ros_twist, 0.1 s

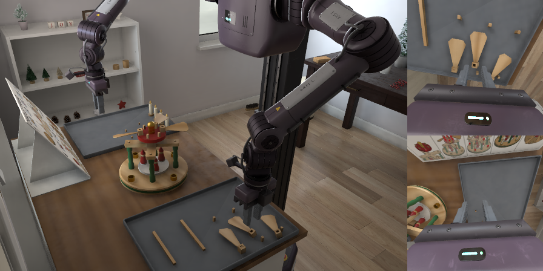R 535 -297 170, 0 0 -100, -1 -100 0, 34. L 360 392 71, 0 -1 -100, -100 -9 0, 29. Base. Camera 884 911 747, -49 -71 -50, -83 56 2

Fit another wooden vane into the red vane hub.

right_twist: {linear: {x: 0.000, y: 0.000, z: 0.000}, angular: {x: 0.00, y: 0.00, z: 0.00}}
right_gripper: {position: 0.034}
left_twist: {linear: {x: -0.012, y: 0.014, z: -0.052}, angular: {x: 0.00, y: 0.00, z: 0.00}}
left_gripper: {position: 0.029}
cmd_vel: {linear: {x: 0.000, y: 0.000}, angular: {z: 0.00}}
